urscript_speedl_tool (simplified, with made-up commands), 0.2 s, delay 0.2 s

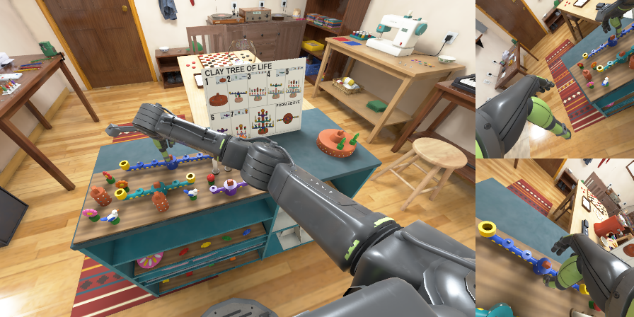R -245 452 484, 1 100 0, -23 0 97, 56, tips 15 11 124, 24 82 125, 6 83 125, -10 40 66, -21 39 60. L -484 271 138, -1 100 1, 30 1 -95, 96, tips 15 12 123, 21 -106 124, 4 -106 125, -13 -107 122, -28 -104 102. Base. Camera 536, 0 71 71, 100 0 0

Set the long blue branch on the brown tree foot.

right: speedl(in_tool([-0.001, -0.001, 0.079, 0.00, 0.00, 0.00]), a=5)
right: rq_move(111)
right: set_thumb([-0.004, -0.026, -0.001])
right: set_index([0.000, 0.015, 0.000])
right: set_middle([0.000, 0.009, 0.003])
right: set_ring([-0.001, 0.000, 0.008])
right: set_little([-0.001, -0.001, 0.009])
left: speedl(in_tool([0.000, 0.000, 0.000, 0.00, 0.00, 0.00]), a=5)
left: rq_move(0)
left: set_thumb([0.000, 0.000, 0.000])
left: set_index([0.000, 0.000, 0.000])
left: set_middle([0.000, 0.000, 0.000])
left: set_ring([0.000, 0.000, 0.000])
left: set_little([0.000, 0.000, 0.000])
set_base([0.000, 0.000, 0.00])
